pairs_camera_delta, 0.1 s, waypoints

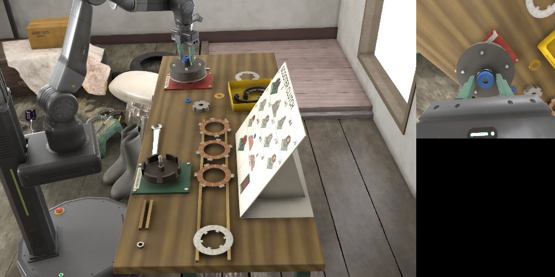R -91 -343 1919, 4 82 57, 77 34 -54, 48. Base. Camera 929, -4 -82 -57

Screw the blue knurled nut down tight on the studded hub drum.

position x=+1 y=-1 z=+0 rotation rx=-1.5 ry=-22.3 rz=-16.0 | base forward=+0 left=+0 turn_left=+0.0
